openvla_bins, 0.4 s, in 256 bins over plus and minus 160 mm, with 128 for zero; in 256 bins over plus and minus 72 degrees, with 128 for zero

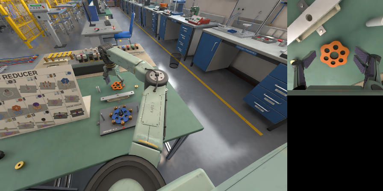R -209 -87 753, 0 69 72, -95 -21 21, 106. Base. Camera 521, 0 -69 -72

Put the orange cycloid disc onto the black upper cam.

128 130 130 128 128 128 226 128 128 128
